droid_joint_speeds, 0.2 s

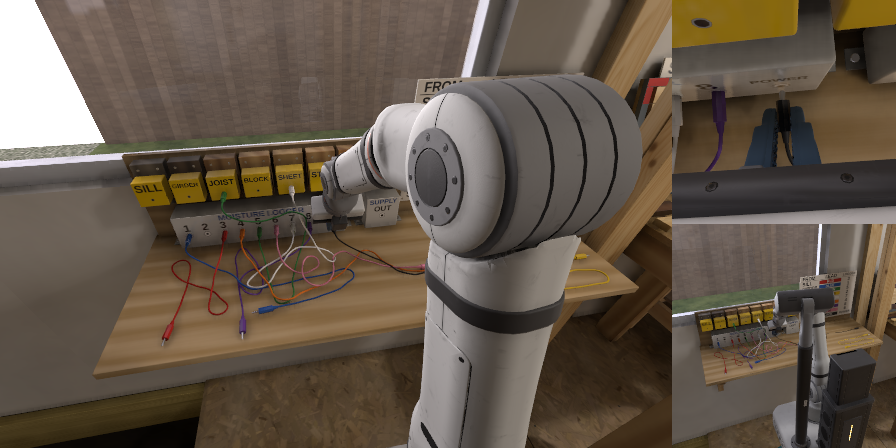R joints -7 9 116 -6 25 11, 592 54 53, 50 1 -87, 1 -100 -1, 11. Torso joints 268. Base. Head -9 38. Camera 10 137 512, 78 -12 -61, -15 -99 0

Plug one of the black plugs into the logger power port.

[0.01, 0.07, -0.08, 0.01, 0.02, -0.02, 1.00, 0.000, 0.000, 0.000, 0.00, 0.00, 0.00]
